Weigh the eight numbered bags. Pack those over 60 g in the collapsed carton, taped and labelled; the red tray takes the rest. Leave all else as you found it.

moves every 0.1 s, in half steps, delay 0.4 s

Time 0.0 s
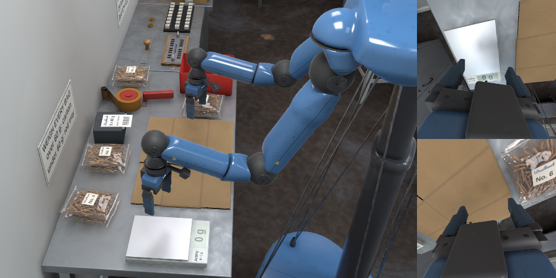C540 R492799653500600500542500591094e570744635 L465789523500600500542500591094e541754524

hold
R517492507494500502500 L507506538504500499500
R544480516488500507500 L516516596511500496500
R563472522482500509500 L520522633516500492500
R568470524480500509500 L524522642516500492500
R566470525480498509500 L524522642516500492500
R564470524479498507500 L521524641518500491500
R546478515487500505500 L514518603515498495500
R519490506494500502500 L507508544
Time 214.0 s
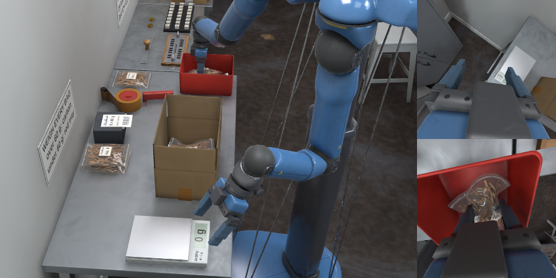C540 R496813743500600500505500600060e521725673 L500753467447582479464500593094e583744525

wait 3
R500454500500500500510
R500408500500500500534
R501396498
R497408492499500502500
R462448464501500512500
R422492428501498525500
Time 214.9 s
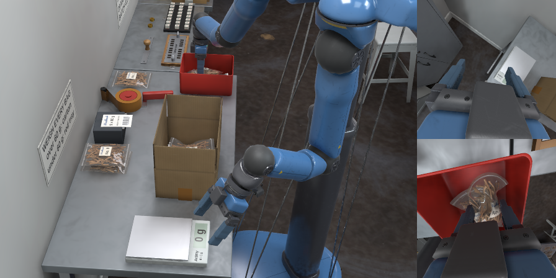C540 R496806744500600500505500600060e522727672 L500753467447582479464500593094e583744525

R403510408501496530500
R401508402502496528500
R404504401500498527500
R405502402498498526500
R405504402499496524500
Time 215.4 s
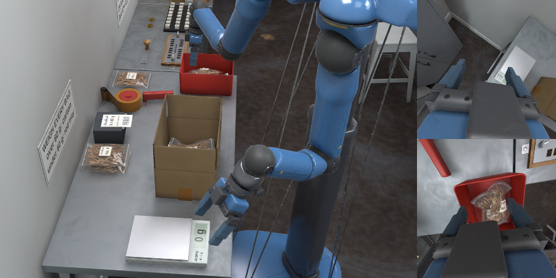C540 R485792733488599501504499600094e523733661 L500753467447582479464500593094e583744525

R406506401499496524500
R406506401499498524500
R406508401499498524500
R408514401497498519500
R414518407498498513500
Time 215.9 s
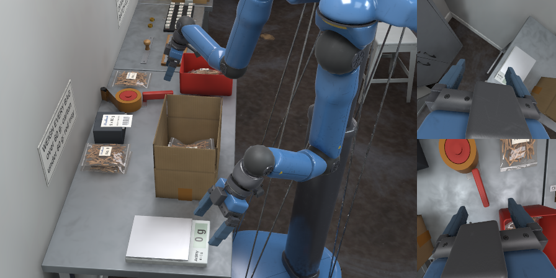C540 R459793707465594501501499600094e525740642 L500753467447582479464500593094e583744525

R446514438
R480506477
R496500498499500502500
hold
R502500501
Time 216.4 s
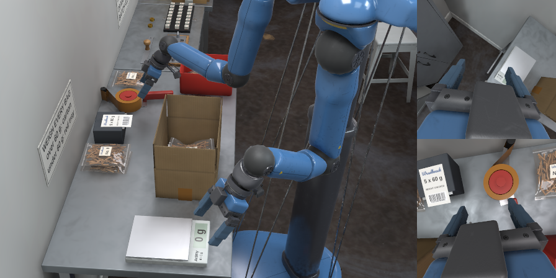C540 R435797681451587500500500600094e527743631 L500753467447582479464500593094e583744525

hold
hold
R500500500
hold
hold
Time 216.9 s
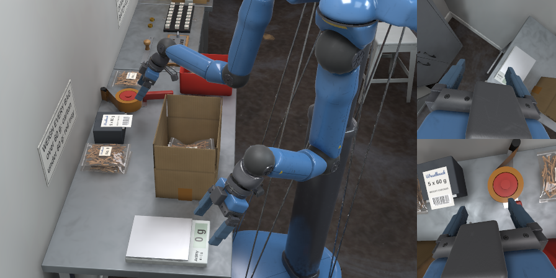C540 R434797680450587500500500600094e527743631 L500753467447582479464500593094e583744525

B499499500
B497494500
B495487500
B492480500
B489474499
B486469499
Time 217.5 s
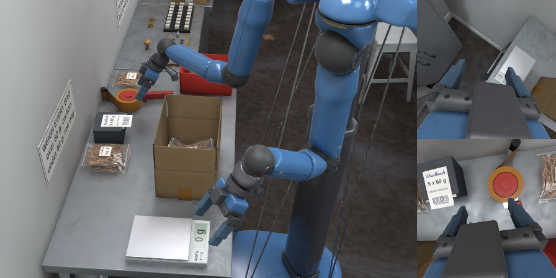C540 R435797680450587500500500600094e527743631 L500753467447582479464500593094e583744525

B484465499
B482461500
B482459500
B482459500
B482459499
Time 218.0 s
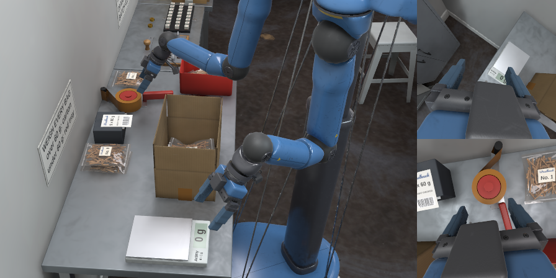C540 R435797695450587500500500600094e527743643 L500753481447582479464500593094e584744538

B482460499
B483462499
B484465499
B487470500
B489476500
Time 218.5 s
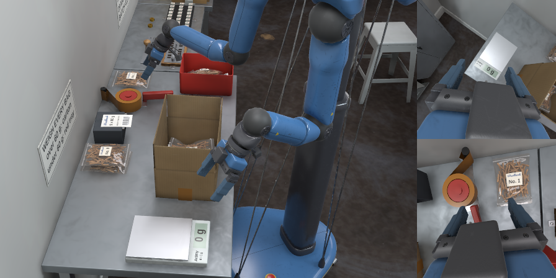C540 R437797720450587500500500600094e529743668 L501753506447582479464500593094e585744562

R500498496 B492482500
B495488499
hold
hold
hold
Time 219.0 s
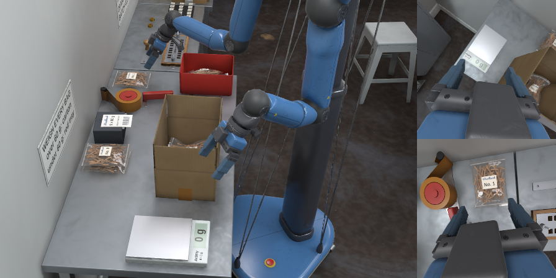C540 R438797739450587500500500600094e530743688 L502753526447582479464500593094e586744582

hold
hold
hold
hold
hold
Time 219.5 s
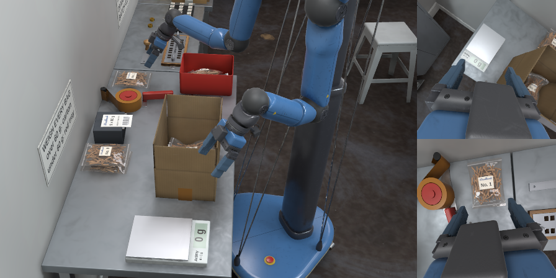C540 R438797740450587500500500600094e530743691 L502753527447582480464500593094e586744585

hold
hold
R506528496
R511552496
R508540497
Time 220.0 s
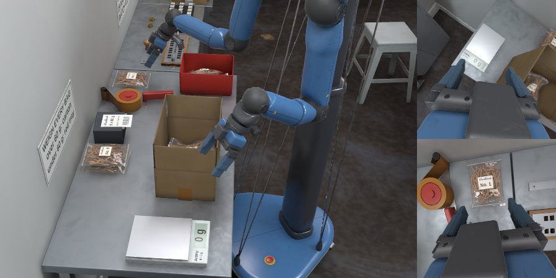C540 R438797741450587500500500600094e530743691 L502753527447582479464500593094e586744585

hold
hold
hold
hold
hold
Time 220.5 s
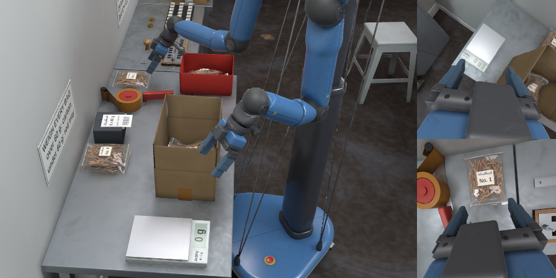C540 R440805740450587500500500600094e531743691 L502753527447582480464500593094e586744585

hold
R499498502
hold
hold
hold
R454516504500502500500
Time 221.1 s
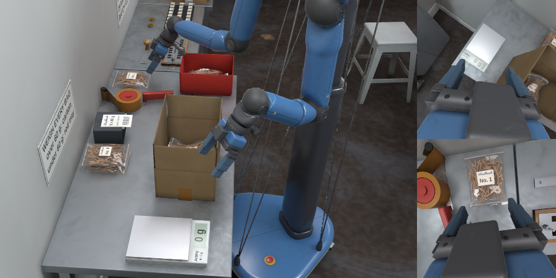C540 R440804740450587500500500600094e531743690 L502753527447582480464500593094e586744585

R410534508
R401544508500504500500
R419554507
R454560504
R486558502502500501460
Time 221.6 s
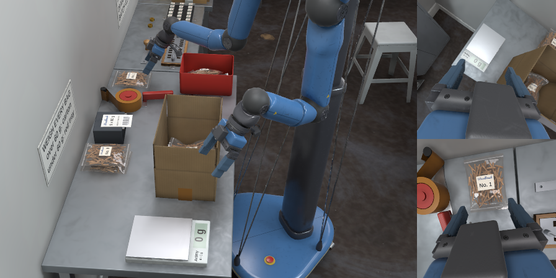C540 R433807741450586501501500600094e528742692 L503753527446582480464500593094e586744585

R503536499500500500460
R504510500500500500490
R502502501500502500490
R500504500500502500490
R500504500500500500490
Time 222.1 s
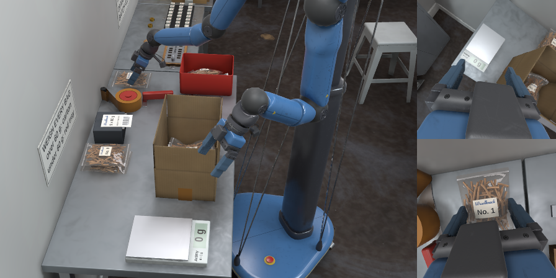C540 R418821742450587501503500600094e509735703 L502753527447582480464500593094e586744585

R500502500500500500490
R500500500500500500490
R500500500501500498490
R500500500501500498490
R500500500500500500500
